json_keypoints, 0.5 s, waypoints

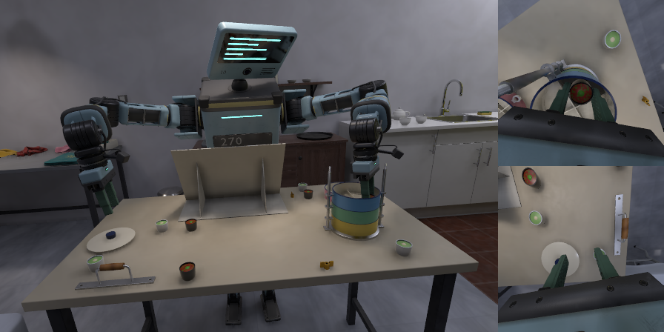R 561 -398 986, -2 14 -99, 99 14 0, 50. L 534 370 944, 10 9 -99, 74 -68 1, 39. Base. Camera 1263 -31 1287, -96 4 -29, 6 100 -5
{"right": {"points": [563.5, -414.6, 1104.8, 526.5, -403.1, 986.0, 595.3, -393.5, 985.8]}, "left": {"points": [522.3, 358.7, 1062.4, 556.2, 349.8, 943.8, 512.4, 390.1, 943.2]}, "base": [0.0, 0.0, 0.000]}

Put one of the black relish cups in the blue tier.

{"right": {"points": [563.1, -414.0, 1104.3, 527.0, -402.7, 985.3, 596.0, -393.9, 985.5]}, "left": {"points": [522.6, 358.8, 1062.0, 560.0, 346.7, 943.4, 508.8, 393.7, 942.9]}, "base": [0.1, 0.1, 0.000]}
